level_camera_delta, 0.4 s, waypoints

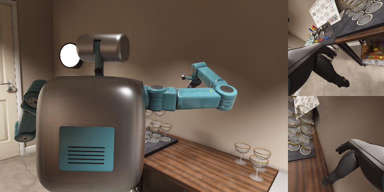R 299 211 1220, 0 100 1, 6 -1 100, 96, tips 15 -9 124, 21 103 125, 4 103 125. L -309 463 1102, 0 100 0, 4 0 -100, 88, tips 15 5 124, 21 -98 125, 4 -98 125. Base. Camera 555, 1 16 99, 100 -4 0

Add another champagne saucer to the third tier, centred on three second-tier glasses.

R619573451500537501500t500500501i500500500m500500500 Lt500500500i500500500m500500500
